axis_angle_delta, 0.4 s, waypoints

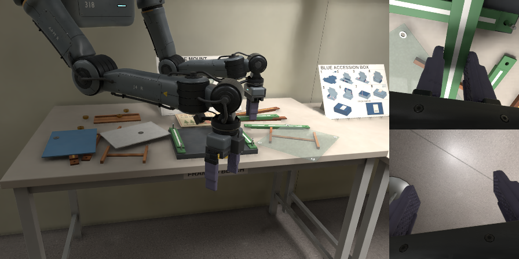R 609 -135 98, 1 0 -100, 5 100 0, 94. L 479 355 97, 0 0 -100, -70 72 0, 27. Base. Camera 902 -735 485, -50 79 -37, 84 54 3

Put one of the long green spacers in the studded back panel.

right position: 0.0 0.0 0.0; rotation: 0.92 -0.40 0.05 0.1
left position: -0.7 -14.9 0.0; rotation: -0.06 0.14 0.99 0.5; gripper: 0.1
base: 0.0 0.0 0.0
